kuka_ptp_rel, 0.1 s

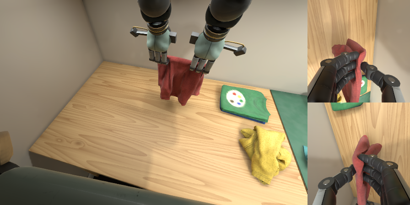R joints 134 22 -112 106 -71 17 4, 562 -84 297, 35 0 -94, -92 18 -35, 5, tips 0 -11 144, 23 9 145, 0 12 147, -23 10 146. L joints 130 22 -109 103 -69 11 -19, 592 59 299, 42 -7 -91, 89 -18 42, 6, tips 0 12 144, 23 -8 146, 0 -12 147, -23 -10 146. Torso joints 660. Base. Head 10 52. Camera 129 13 599, 60 11 -79, 17 -99 0

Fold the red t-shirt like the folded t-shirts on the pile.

R: PTP_REL {A1 1.91, A2 -0.30, A3 -0.99, A4 1.71, A5 1.39, A6 1.01, A7 1.82}
R: GRIP(0.0)
L: PTP_REL {A1 0.62, A2 0.82, A3 0.53, A4 1.90, A5 -0.43, A6 0.08, A7 1.07}
L: GRIP(0.0)
